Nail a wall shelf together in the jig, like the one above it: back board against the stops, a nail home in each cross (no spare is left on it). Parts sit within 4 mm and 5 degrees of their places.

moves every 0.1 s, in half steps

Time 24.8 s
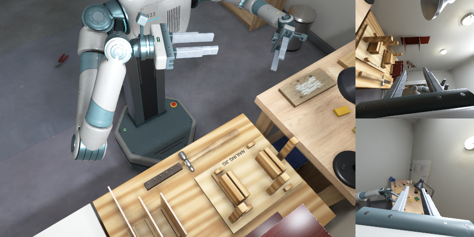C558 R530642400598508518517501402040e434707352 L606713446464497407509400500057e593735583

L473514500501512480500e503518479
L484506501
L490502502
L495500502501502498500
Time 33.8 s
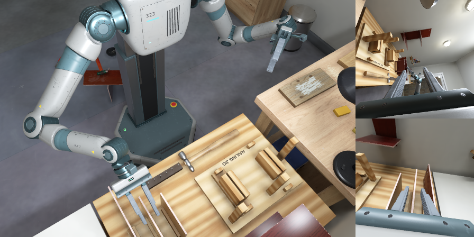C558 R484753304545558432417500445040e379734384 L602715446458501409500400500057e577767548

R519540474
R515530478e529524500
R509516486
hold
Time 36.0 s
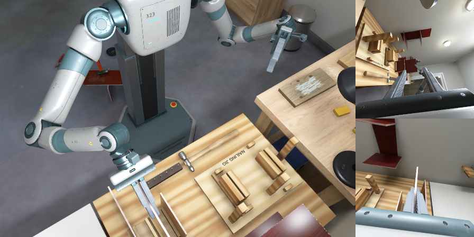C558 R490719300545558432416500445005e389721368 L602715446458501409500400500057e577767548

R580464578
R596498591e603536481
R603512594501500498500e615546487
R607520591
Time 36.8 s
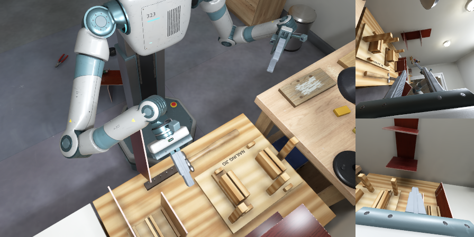C558 R516718322545557432416500445000e417729363 L602715447458500409500400500057e577767548

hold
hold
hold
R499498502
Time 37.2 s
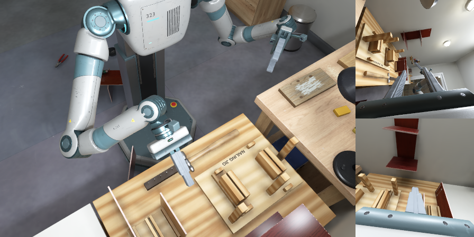C558 R516718322545557432416500445000e417729363 L602715446458501409500400500057e577767548

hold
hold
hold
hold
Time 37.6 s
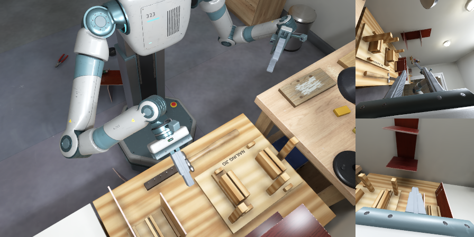C558 R516718322545557432416500445000e417729363 L602715447458500409500400500057e577767548

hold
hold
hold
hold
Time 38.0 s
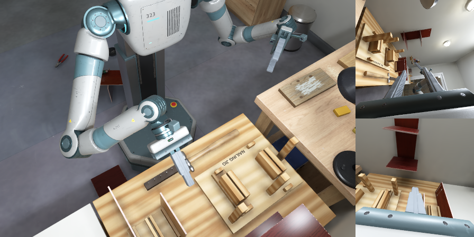C558 R516718322545557432416500445000e417729363 L602715446458500409500400500057e577767548

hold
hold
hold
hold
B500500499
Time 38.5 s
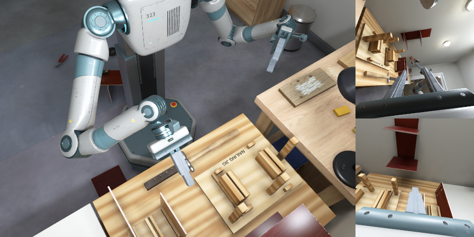C558 R516718322545557432416500445000e417729363 L602715446458500409500400500057e577767548

B499500495
B497501488
B496502480
B494502472
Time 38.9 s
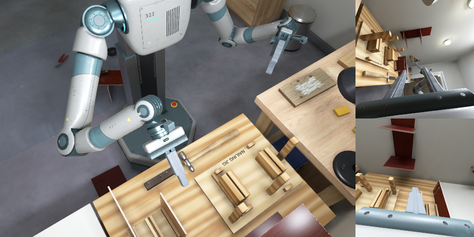C558 R510718322543558430415500448000e412729366 L600715443455500411500400500057e578767546

B493503464
B491503457
B490504450
B488505444
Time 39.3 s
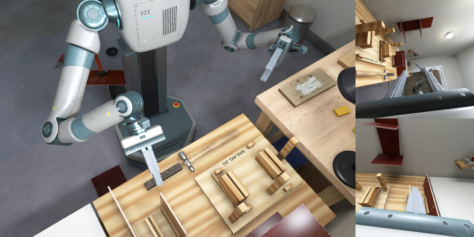C558 R488718323534558426409500458000e396729378 L592715432445500417500400500057e582767537

B487506438
B487506433
B486506428
B485506424
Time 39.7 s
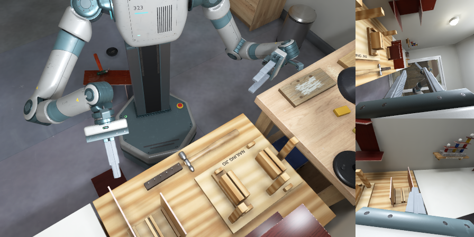C558 R453718330520557421403500476000e373729401 L576715417430500429500400500057e586767521

B484507420
B483507417
B483508414
B483508413
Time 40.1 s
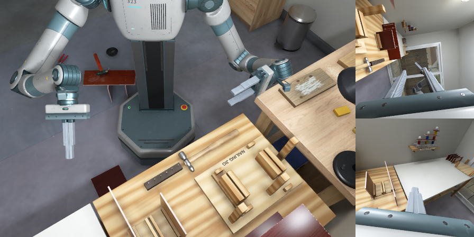C558 R412718347500557418400501500000e352729435 L552715403415500447500400500057e587767502

B483508413
B482507413
B482508413
B483508415
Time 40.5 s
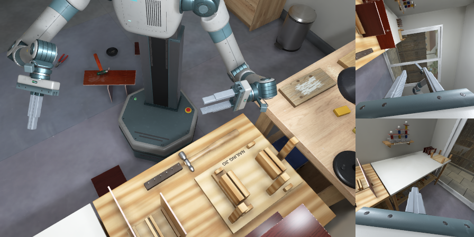C558 R375718375480558421403501525000e339729476 L524715394404501470500400500057e583767481

B484507417
B484507420
B484507424
B485506428
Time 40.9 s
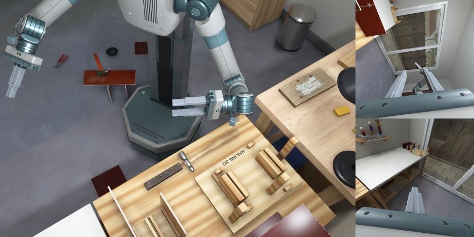C558 R348718409462558428412501547000e336729516 L498715393400501493499400500057e575767464

B487505433
B488505438
B489505445
B490504451
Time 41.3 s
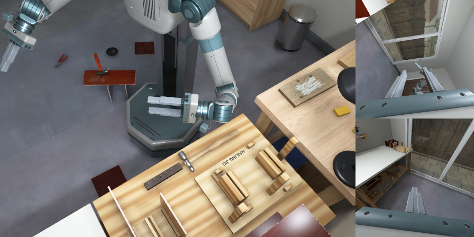C558 R332718439449557436422501562000e340729546 L477715396401501512499400500057e565767452

B491504458
B493503465
B494502472
B496501480
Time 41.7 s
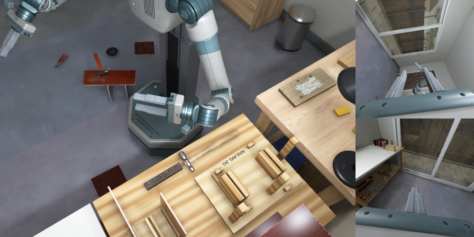C558 R326718458443557441429501570000e345729563 L465715400402500522500400500057e559767446

B498501488
hold
hold
hold
